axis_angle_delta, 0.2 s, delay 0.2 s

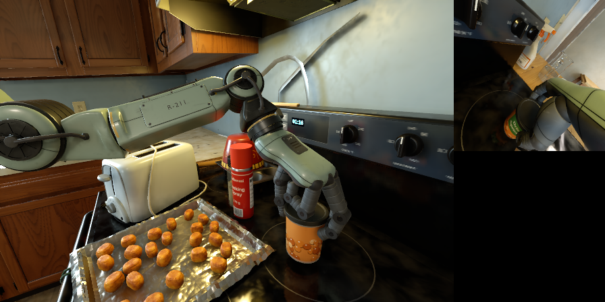R 761 343 93, 0 0 -100, 89 -47 0, 61, tips 20 16 149, 31 97 150, 9 97 150, -14 52 68. Camera 750 -9 330, -33 89 -30, 94 33 -6

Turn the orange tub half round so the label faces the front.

position: 0.2 0.0 0.0; rotation: 0.00 0.01 1.00 28.9; gripper: 4.6; thumb: 0.1 1.5 -0.2; index: -0.1 -0.9 -0.1; middle: 0.0 -0.9 -0.2; ring: 0.0 0.0 0.0
